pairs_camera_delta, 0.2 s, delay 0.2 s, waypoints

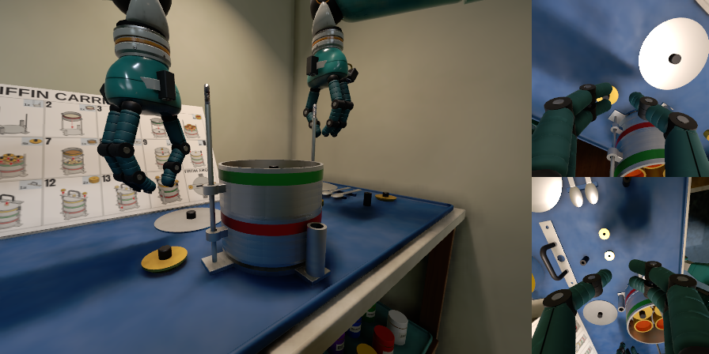R 122 -101 407, 0 99 15, 47 13 -87, 20, tips 0 -19 145, 12 18 147, -12 18 147. L -153 2 269, 0 99 16, 40 -15 90, 20, tips 0 19 146, 12 -18 147, -12 -19 146. Base. Head -22 9. Camera 151, 0 -99 -16

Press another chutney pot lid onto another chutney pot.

R: position x=+82 y=+30 z=+45 rotation rx=+0.2 ry=+15.9 rz=+2.1 grip=-1 thumb thumb_x=+0 thumb_y=+0 thumb_z=+0 index index_x=+0 index_y=+0 index_z=+0 middle middle_x=+0 middle_y=+0 middle_z=+0 | L: position x=+0 y=+0 z=+0 grip=+1 thumb thumb_x=+0 thumb_y=+0 thumb_z=+0 index index_x=+0 index_y=+0 index_z=+0 middle middle_x=+0 middle_y=+0 middle_z=+0 | base forward=+0 left=+0 turn_left=+0.0
